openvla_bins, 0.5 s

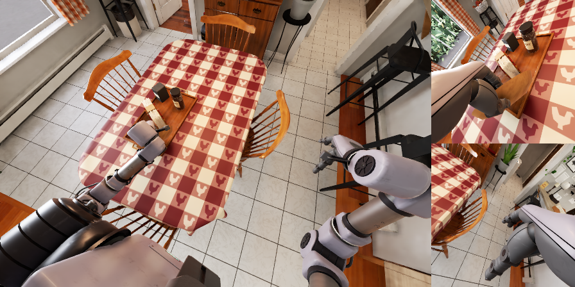R 357 40 488, 0 39 92, 50 -80 34, 96, tips 15 -12 123, 26 105 124, 5 106 125, -16 106 122, -40 102 103. L -291 -38 723, 4 44 90, 51 76 -39, 0, tips 15 -35 123, 21 -50 124, 5 -47 123, -11 -45 120, -29 -52 109. Base. Head 30 67. Camera 1632, 0 -39 -92

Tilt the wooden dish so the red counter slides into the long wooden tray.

128 128 128 128 128 128 255 128 128 128 128 128 128 128 128 128 128 128 128 128 128 128 117 116 134 97 143 111 0 128 128 128 128 128 128 128 128 128 128 128 128 128 128 128 128 128 128 128 128
